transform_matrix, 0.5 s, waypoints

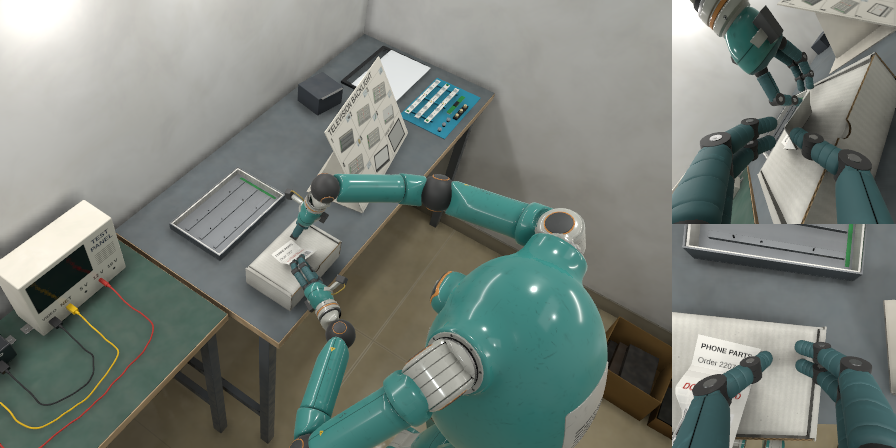R 616 34 96, 32 1 -95, 31 -95 10, 24, tips 0 -21 145, 12 20 146, -12 20 146. L 516 118 112, 93 -36 -6, -25 -52 -81, 14, tips 0 15 143, 12 -15 145, -12 -16 145. Base. Camera -120 807 1386, 40 -51 -76, -71 -70 9
right matrix: 0.895 0.312 0.319 0.616 0.326 -0.945 0.010 0.034 0.305 0.095 -0.948 0.096; gripper: 0.024; thumb: 0.000 -0.021 0.145; index: 0.012 0.020 0.146; middle: -0.012 0.020 0.146
left matrix: -0.264 -0.252 0.931 0.516 -0.772 -0.524 -0.360 0.118 0.578 -0.814 -0.056 0.112; gripper: 0.014; thumb: 0.000 0.015 0.143; index: 0.012 -0.015 0.145; middle: -0.012 -0.016 0.145
base: 0.000 0.000 0.000

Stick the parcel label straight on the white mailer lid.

right matrix: 0.895 0.312 0.318 0.617 0.326 -0.945 0.009 0.029 0.304 0.096 -0.948 0.086
left matrix: -0.263 -0.252 0.931 0.516 -0.772 -0.524 -0.359 0.116 0.579 -0.814 -0.056 0.107; gripper: 0.009; thumb: 0.000 0.011 0.142; index: 0.012 -0.012 0.144; middle: -0.012 -0.013 0.144
